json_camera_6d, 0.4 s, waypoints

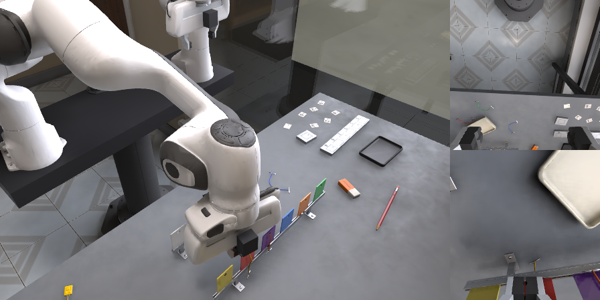R 22 200 681, 3 81 58, 85 -33 41, 1. L -68 -302 918, 0 76 65, 66 -49 57, 80. Camera 1458, 0 -76 -65
{"right": {"position": [0.022, 0.200, 0.681], "rotation": [-0.521, -0.484, 0.703, 0.853, -0.328, 0.406], "gripper": 0.001}, "left": {"position": [-0.068, -0.302, 0.918], "rotation": [-0.749, -0.428, 0.506, 0.662, -0.486, 0.570], "gripper": 0.080}}

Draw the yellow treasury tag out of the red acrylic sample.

{"right": {"position": [0.023, 0.192, 0.678], "rotation": [-0.667, -0.535, 0.518, 0.743, -0.429, 0.514], "gripper": 0.000}, "left": {"position": [-0.068, -0.302, 0.918], "rotation": [-0.749, -0.428, 0.506, 0.662, -0.486, 0.570], "gripper": 0.080}}
